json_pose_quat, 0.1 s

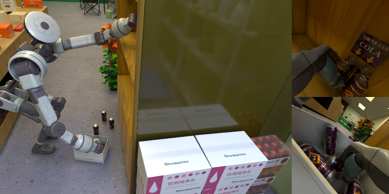R 528 -103 46, -2 30 -95, -18 94 30, 49, tips 21 28 152, 30 98 155, 7 97 154. L 1088 66 1154, 69 -40 -61, -48 -88 3, 56, tips 21 -19 153, 30 -95 155, 5 -95 155. Base. Camera 804 -1531 1657, 11 82 -56, 99 -8 7
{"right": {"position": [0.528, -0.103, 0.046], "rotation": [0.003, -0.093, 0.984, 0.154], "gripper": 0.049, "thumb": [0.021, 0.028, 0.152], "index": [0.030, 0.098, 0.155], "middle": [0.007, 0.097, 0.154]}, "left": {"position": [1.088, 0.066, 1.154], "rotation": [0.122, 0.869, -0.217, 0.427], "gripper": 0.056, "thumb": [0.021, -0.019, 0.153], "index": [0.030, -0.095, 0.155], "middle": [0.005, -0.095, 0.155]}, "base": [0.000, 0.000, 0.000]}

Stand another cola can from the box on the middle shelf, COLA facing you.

{"right": {"position": [0.528, -0.102, 0.041], "rotation": [-0.001, -0.092, 0.986, 0.136], "gripper": 0.033, "thumb": [0.024, 0.052, 0.147], "index": [0.030, 0.078, 0.152], "middle": [0.006, 0.086, 0.152]}, "left": {"position": [1.089, 0.067, 1.153], "gripper": 0.065, "thumb": [0.021, -0.015, 0.153], "index": [0.030, -0.100, 0.155], "middle": [0.005, -0.100, 0.155]}}
